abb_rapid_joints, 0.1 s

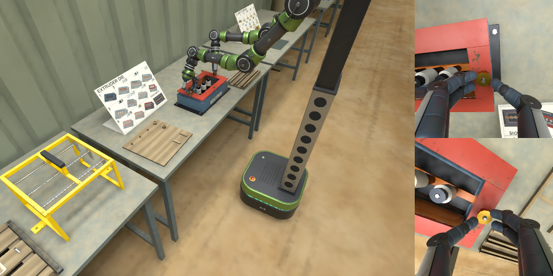R joints -10 33 53 33 -98 72, 622 -75 987, 3 -8 -100, 49 -87 9, 21, tips 0 -18 143, 12 19 145, -12 20 145. L joints -5 28 62 -35 -83 -98, 644 228 987, -3 -8 -100, 27 96 -8, 24, tips 0 20 144, 12 -21 146, -12 -22 145. Torso joints 833. Base. Camera -101 1384 1846, 34 -64 -68, -88 -48 1
T_ROB_R: MoveAbsJ [-10.2,32.9,52.9,33.1,-97.5,72.1], vmax, fine, tool0;
T_ROB_R: g_MoveTo 20.9;
T_ROB_R: Set_thumb [0.0,-18.4,143.1];
T_ROB_R: Set_index [11.5,19.3,145.1];
T_ROB_R: Set_middle [-11.5,20.0,144.9];
T_ROB_L: MoveAbsJ [-4.6,27.6,61.5,-34.8,-83.0,-98.5], vmax, fine, tool0;
T_ROB_L: g_MoveTo 24.3;
T_ROB_L: Set_thumb [0.0,20.2,143.9];
T_ROB_L: Set_index [11.5,-20.7,145.6];
T_ROB_L: Set_middle [-11.5,-21.8,145.4];
Set_torso [833.2];
Set_base [0.0,0.0,0.0];

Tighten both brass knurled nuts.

T_ROB_R: MoveAbsJ [-10.1,33.5,49.8,32.9,-95.3,70.6], vmax, fine, tool0;
T_ROB_R: g_MoveTo 31.4;
T_ROB_R: Set_thumb [0.0,-25.1,145.2];
T_ROB_R: Set_index [11.5,23.4,146.5];
T_ROB_R: Set_middle [-11.5,24.3,146.3];
T_ROB_L: MoveAbsJ [-4.6,28.0,58.8,-35.1,-81.0,-97.1], vmax, fine, tool0;
T_ROB_L: g_MoveTo 32.0;
T_ROB_L: Set_thumb [0.0,25.1,145.2];
T_ROB_L: Set_index [11.5,-24.0,146.3];
T_ROB_L: Set_middle [-11.5,-24.0,145.9];
